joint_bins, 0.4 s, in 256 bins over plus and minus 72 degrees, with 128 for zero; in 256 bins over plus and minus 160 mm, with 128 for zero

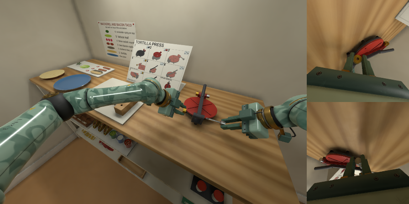R joints 87 68 -74 118 107 -64 -16, 532 -220 56, 37 50 -78, -93 23 -28, 18. L joints 91 27 -81 101 83 -56 -23, 576 -47 64, 36 -66 -66, 78 -18 60, 24. Torso joints 221. Base. Head 11 40. Camera 203 16 404, 76 15 -64, 19 -98 0

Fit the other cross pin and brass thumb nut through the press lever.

128 125 128 128 125 128 132 1 129 124 129 113 161 121 111 1 128 128 128 128 128 128
